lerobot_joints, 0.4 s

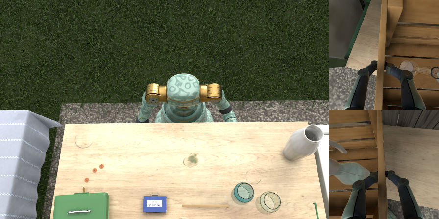R joints 29 25 -55 106 -8 -62 141, 430 -36 482, 68 15 -72, 22 -98 1, 0, tips 0 -6 96, 0 -2 94. L joints 6 19 19 102 22 -63 89, 411 359 481, 56 13 -82, 22 -98 0, 0, tips 0 -1 93, 0 -3 96. Torso joints 105. Camera 877 10 2382, -41 -7 -91, -2 100 -7
{"right_j1.pos": 29.0, "right_j2.pos": 25.3, "right_j3.pos": -54.7, "right_j4.pos": 106.2, "right_j5.pos": -7.9, "right_j6.pos": -62.1, "right_j7.pos": 141.2, "right_grip.pos": 0, "right_thumb_x.pos": 0.0, "right_thumb_y.pos": -6.5, "right_thumb_z.pos": 95.8, "right_index_x.pos": 0.0, "right_index_y.pos": -2.4, "right_index_z.pos": 93.7, "left_j1.pos": 6.2, "left_j2.pos": 19.5, "left_j3.pos": 19.5, "left_j4.pos": 102.2, "left_j5.pos": 22.5, "left_j6.pos": -63.4, "left_j7.pos": 88.6, "left_grip.pos": 0, "left_thumb_x.pos": 0.0, "left_thumb_y.pos": -0.6, "left_thumb_z.pos": 92.7, "left_index_x.pos": 0.0, "left_index_y.pos": -2.7, "left_index_z.pos": 96.5, "t1.pos": 105.0}

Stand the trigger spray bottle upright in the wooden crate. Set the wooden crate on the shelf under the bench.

{"right_j1.pos": 28.1, "right_j2.pos": 29.4, "right_j3.pos": -49.8, "right_j4.pos": 103.5, "right_j5.pos": -6.3, "right_j6.pos": -59.1, "right_j7.pos": 144.6, "right_grip.pos": 0, "right_thumb_x.pos": 0.0, "right_thumb_y.pos": 26.2, "right_thumb_z.pos": 64.1, "right_index_x.pos": 0.0, "right_index_y.pos": -33.9, "right_index_z.pos": 48.8, "left_j1.pos": 19.5, "left_j2.pos": 17.3, "left_j3.pos": 9.1, "left_j4.pos": 90.9, "left_j5.pos": 18.7, "left_j6.pos": -61.8, "left_j7.pos": 86.6, "left_grip.pos": 0, "left_thumb_x.pos": 0.0, "left_thumb_y.pos": -26.6, "left_thumb_z.pos": 66.1, "left_index_x.pos": 0.0, "left_index_y.pos": 33.7, "left_index_z.pos": 44.2, "t1.pos": 105.6}
